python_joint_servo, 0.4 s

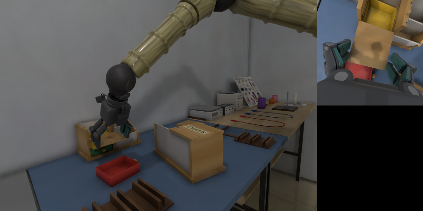R joints 117 -3 36 79 -78 -50 100, 915 50 102, 42 -22 -88, -45 -89 1, 100. Torso joints 619. Base. Camera 542 537 306, 35 -92 -16, -94 -34 -5
arm.servo_j([2.035, -0.047, 0.623, 1.378, -1.362, -0.868, 1.750])
arm.gripper.move(0.100)
torso.move(0.619)
base.move(0.000, 0.000, 0.000)

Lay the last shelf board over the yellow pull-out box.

arm.servo_j([2.025, -0.044, 0.620, 1.354, -1.356, -0.868, 1.728])
arm.gripper.move(0.090)
